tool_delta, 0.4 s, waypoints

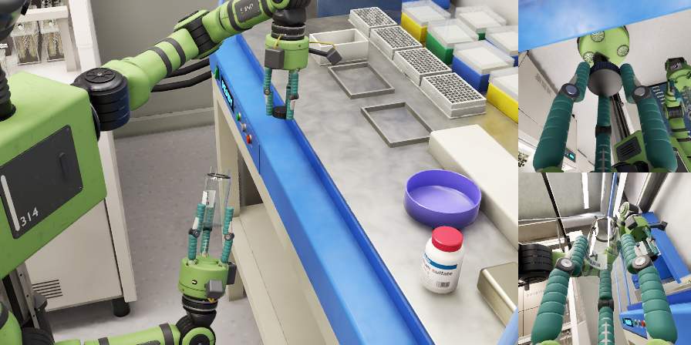R -89 684 867, 17 -87 47, 95 1 -33, 42. L 38 622 1112, -6 98 -17, 53 -11 -84, 38. Camera 742, -1 57 82, 100 1 0

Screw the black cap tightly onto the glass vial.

R500500500500500500461 L396557493489480478462
